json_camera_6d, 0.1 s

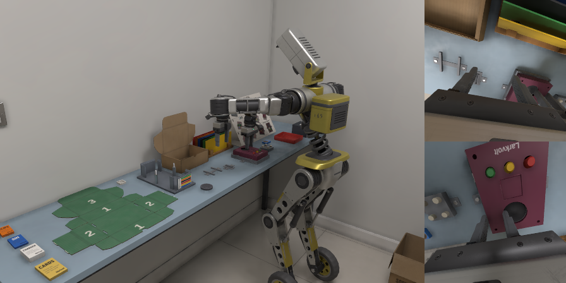R 214 26 2040, -1 95 32, -63 24 -73, 32. L 54 3 1918, -1 95 32, 59 -25 77, 76. Base. Camera 727, 0 -95 -32
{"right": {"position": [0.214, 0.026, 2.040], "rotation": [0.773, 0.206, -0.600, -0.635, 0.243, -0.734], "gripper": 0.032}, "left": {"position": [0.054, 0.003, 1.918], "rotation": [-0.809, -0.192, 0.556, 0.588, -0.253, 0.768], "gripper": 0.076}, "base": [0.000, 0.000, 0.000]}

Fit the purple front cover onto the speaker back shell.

{"right": {"position": [0.214, 0.024, 2.040], "rotation": [0.772, 0.202, -0.602, -0.635, 0.242, -0.733], "gripper": 0.043}, "left": {"position": [0.054, 0.003, 1.918], "rotation": [-0.809, -0.192, 0.556, 0.588, -0.253, 0.768], "gripper": 0.076}, "base": [0.000, 0.000, 0.000]}
